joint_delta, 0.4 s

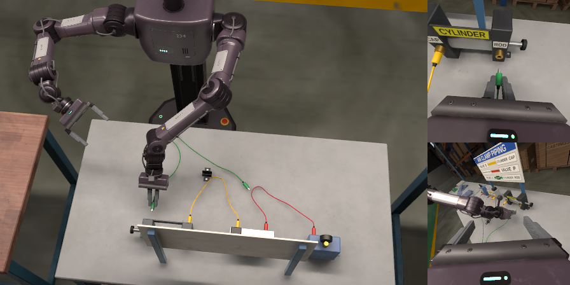R joints 3 75 13 113 -53 31 -92, 507 -247 324, 45 81 -39, 73 -58 -36, 110. L joints 93 -4 -126 64 -44 -23 -20, 675 -37 63, 68 -1 -74, -2 -100 0, 13. Torso joints 784. Base. Camera 1311 287 1954, -44 -5 -90, -10 99 -1

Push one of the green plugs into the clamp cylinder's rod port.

R515508496499499505512500 L496496515462494517475487 T491 B500500500
